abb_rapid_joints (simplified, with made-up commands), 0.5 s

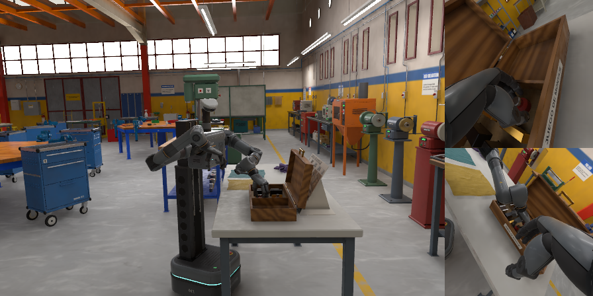R joints -35 69 65 127 117 -91 -30, 342 -419 1046, 1 1 -100, 65 76 1, 60, tips 17 9 124, 27 85 125, 6 85 125, -13 40 67. L joints 70 4 -76 81 28 -73 74, 541 -241 850, 7 -3 -100, -93 35 -7, 36, tips 17 -20 124, 26 -73 125, 6 -72 124, -13 -40 66. Torso joints 582. Base. Camera 1220 -2008 1429, -46 88 -15, 89 46 -3
T_ROB_R: MoveAbsJ [-35.4,68.7,65.4,127.5,117.5,-90.8,-29.6], v10, fine, tool0;
T_ROB_R: g_MoveTo 59.6;
T_ROB_R: Set_thumb [16.8,8.6,123.6];
T_ROB_R: Set_index [27.0,84.6,124.9];
T_ROB_R: Set_middle [5.6,85.0,124.6];
T_ROB_R: Set_ring [-13.1,40.5,66.8];
T_ROB_L: MoveAbsJ [69.6,4.2,-75.5,80.5,27.8,-73.1,74.3], v10, fine, tool0;
T_ROB_L: g_MoveTo 35.6;
T_ROB_L: Set_thumb [16.7,-20.4,123.7];
T_ROB_L: Set_index [25.9,-72.9,125.1];
T_ROB_L: Set_middle [5.6,-72.2,124.5];
T_ROB_L: Set_ring [-13.1,-39.9,65.9];
Set_torso [581.5];
Set_base [0.0,0.0,0.0];

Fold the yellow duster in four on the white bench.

T_ROB_R: g_MoveTo 59.5;
T_ROB_R: Set_thumb [17.0,8.8,123.6];
T_ROB_R: Set_index [26.6,84.5,124.9];
T_ROB_R: Set_middle [5.6,85.1,124.6];
T_ROB_R: Set_ring [-13.1,40.5,66.9];
T_ROB_L: MoveAbsJ [70.4,4.4,-74.3,81.4,28.6,-74.4,73.6], v10, fine, tool0;
T_ROB_L: g_MoveTo 36.4;
T_ROB_L: Set_thumb [16.6,-20.6,123.7];
T_ROB_L: Set_index [26.3,-73.6,125.1];
T_ROB_L: Set_middle [5.6,-72.7,124.4];
T_ROB_L: Set_ring [-13.3,-39.8,66.0];
